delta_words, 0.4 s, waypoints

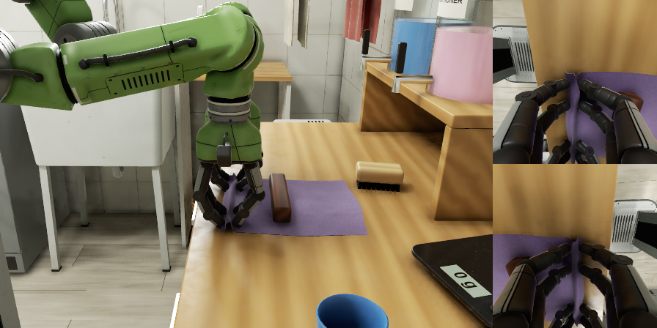R -22 323 613, 0 100 0, -100 0 2, 9, tips 18 -12 146, 18 13 147, -18 13 147, -18 -12 146. L -20 323 742, 0 100 0, 100 0 -1, 11, tips 18 12 146, 18 -14 146, -18 -14 146, -18 13 146. Base. Camera 338, 0 37 93, 100 -1 0

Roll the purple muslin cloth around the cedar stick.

R right 6 down 2 near 1 close 9t500507500i500492500m500492500r500506500 L right 6 down 4 tipaway 0 close 11t500493501i500505501m500508500r500493501 B500500500
